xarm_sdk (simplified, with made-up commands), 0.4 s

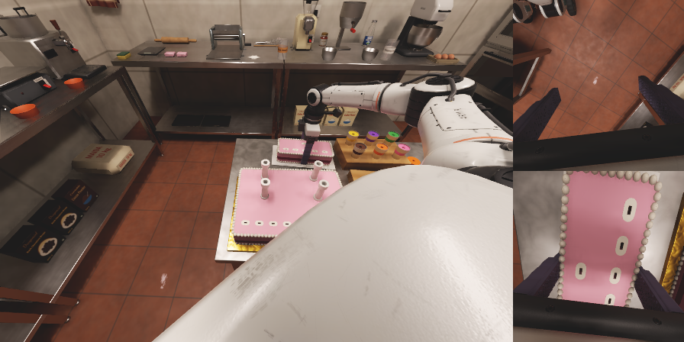R 444 -570 36, 0 0 -100, -70 71 0, 96. L 359 360 327, 0 1 -100, 0 100 1, 128. Base. Head -39 48. Camera 131 -50 558, 52 -42 -75, -63 -78 0
right.set_servo_cartesian([444.5, -569.6, 36.3, 180.0, 0.1, -135.6])
right.set_gripper_position(636)
left.set_servo_cartesian([359.5, 360.1, 326.8, 179.5, 0.1, -180.0])
left.set_gripper_position(850)
base.move(0.0, 0.0, 0.0)
head.move(-39.1, 48.2)

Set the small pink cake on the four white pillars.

right.set_servo_cartesian([444.5, -569.6, 36.4, 180.0, 0.1, -135.6])
right.set_gripper_position(587)
base.move(0.1, -0.1, 0.0)
